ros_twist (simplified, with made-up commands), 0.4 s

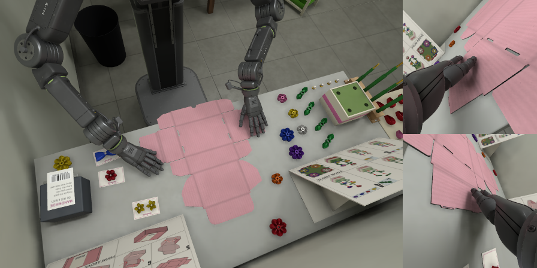R 537 -260 763, 15 -7 -99, 62 78 4, 27, tips 47 87 62, 23 122 78, 4 131 82, -15 122 82, -33 101 75. L 498 189 760, 6 -2 -100, -100 1 -6, 41, tips 57 -75 72, 29 -123 77, 5 -132 81, -20 -125 77, -42 -104 68. Base. Camera 794 -175 1584, -32 19 -93, 34 94 7

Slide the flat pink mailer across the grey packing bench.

right_twist: {linear: {x: -0.102, y: 0.001, z: 0.000}, angular: {x: 0.00, y: 0.00, z: 0.00}}
right_gripper: {position: 0.025}
right_thumb: {thumb_x: 0.000, thumb_y: 0.000, thumb_z: 0.000}
right_index: {index_x: -0.001, index_y: -0.003, index_z: 0.005}
right_middle: {middle_x: 0.000, middle_y: -0.003, middle_z: 0.005}
right_ring: {ring_x: 0.000, ring_y: 0.000, ring_z: 0.000}
right_little: {little_x: -0.002, little_y: 0.004, little_z: -0.001}
left_twist: {linear: {x: -0.101, y: 0.000, z: 0.001}, angular: {x: 0.00, y: 0.00, z: 0.00}}
left_gripper: {position: 0.041}
left_thumb: {thumb_x: 0.002, thumb_y: 0.002, thumb_z: 0.001}
left_index: {index_x: 0.000, index_y: 0.002, index_z: 0.003}
left_middle: {middle_x: 0.000, middle_y: 0.000, middle_z: 0.000}
left_ring: {ring_x: 0.000, ring_y: 0.000, ring_z: 0.000}
left_little: {little_x: 0.000, little_y: 0.000, little_z: 0.000}
cmd_vel: {linear: {x: 0.000, y: 0.000}, angular: {z: 0.000}}
